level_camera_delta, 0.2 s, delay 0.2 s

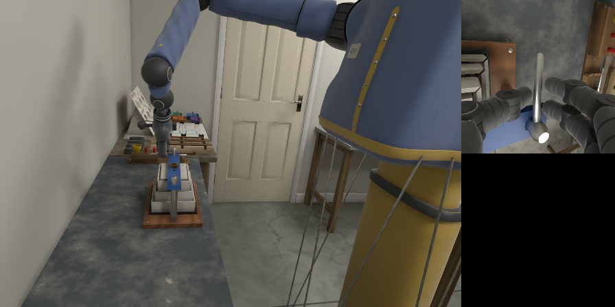R -231 392 1096, -8 87 49, -17 -50 85, 12, tips 0 -18 177, 15 17 178, -15 16 178. Camera 551, 3 33 94, 100 -9 0

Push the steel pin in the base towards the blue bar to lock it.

R500500500500500500507t500496500i500504500m500504500
